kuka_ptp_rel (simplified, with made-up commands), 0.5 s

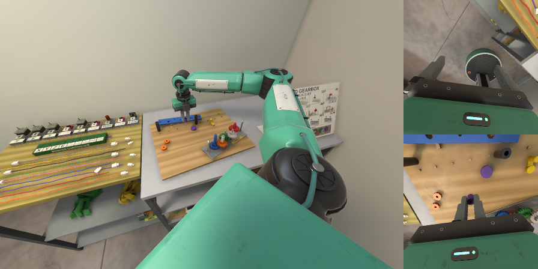R joints 96 65 -98 99 -88 87 56, 582 -416 130, 1 0 -100, -39 -92 -1, 14. L joints 110 57 -95 109 104 -98 52, 534 299 267, 0 0 -100, 0 -100 0, 110. Torso joints 631. Base. Head -46 44. Camera 112 -59 576, 50 -51 -70, -72 -70 0

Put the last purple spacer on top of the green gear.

R: PTP_REL {A1 -0.09, A2 17.37, A3 2.05, A4 13.50, A5 -1.34, A6 2.51, A7 -12.14}
R: GRIP(0.0)
L: PTP_REL {A1 -0.03, A2 -0.06, A3 -0.02, A4 -0.09, A5 -0.01, A6 0.01, A7 -0.04}
